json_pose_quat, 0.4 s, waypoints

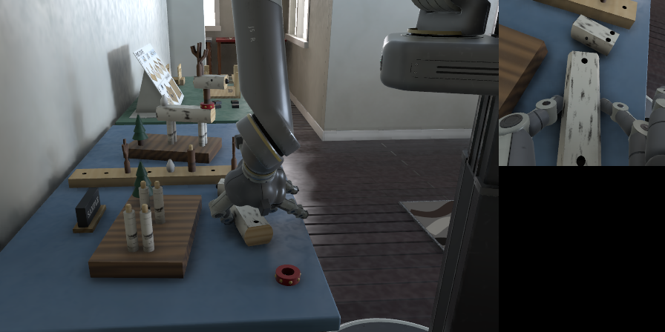R 401 179 31, 29 -53 -80, -82 -56 7, 52, tips 0 -39 175, 30 116 165, 0 36 178, -30 117 164. Camera 164 927 438, 28 -89 -36, -96 -30 0
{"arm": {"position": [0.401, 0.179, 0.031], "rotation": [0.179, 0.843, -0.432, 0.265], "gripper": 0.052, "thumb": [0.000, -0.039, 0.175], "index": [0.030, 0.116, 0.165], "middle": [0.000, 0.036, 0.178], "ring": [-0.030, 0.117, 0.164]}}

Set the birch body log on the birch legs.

{"arm": {"position": [0.423, 0.201, 0.080], "rotation": [0.183, 0.834, -0.450, 0.262], "gripper": 0.037, "thumb": [0.000, -0.012, 0.168], "index": [0.030, 0.109, 0.170], "middle": [0.000, -0.004, 0.163], "ring": [-0.030, 0.106, 0.171]}}
